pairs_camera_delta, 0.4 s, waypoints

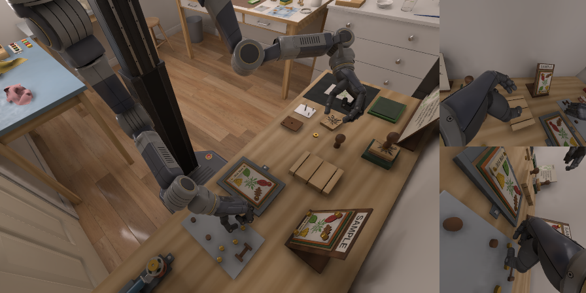R 69 241 659, 37 87 34, 85 -46 26, 11, tips 17 28 107, 17 66 108, 6 43 74, -10 40 66, -22 39 59. L 354 -98 653, -48 86 15, -72 -49 50, 40, tips 15 -20 124, 24 -74 126, 7 -75 126, -10 -40 66, -22 -39 60. Base. Camera 1484, -11 -62 -77

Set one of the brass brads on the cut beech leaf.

R: position x=+5 y=+12 z=+5 rotation rx=+0.1 ry=+0.7 rz=+0.1 grip=+1 thumb thumb_x=+0 thumb_y=+0 thumb_z=+0 index index_x=+0 index_y=+0 index_z=+0 middle middle_x=+0 middle_y=+0 middle_z=+0 ring ring_x=+0 ring_y=+0 ring_z=+0 little little_x=+1 little_y=+0 little_z=+0 | L: position x=+0 y=+0 z=+0 grip=+1 thumb thumb_x=+0 thumb_y=+0 thumb_z=+0 index index_x=+0 index_y=+0 index_z=+0 middle middle_x=+0 middle_y=+0 middle_z=+0 ring ring_x=+0 ring_y=+0 ring_z=+0 little little_x=+0 little_y=+0 little_z=+0 | base forward=+0 left=+0 turn_left=+0.0
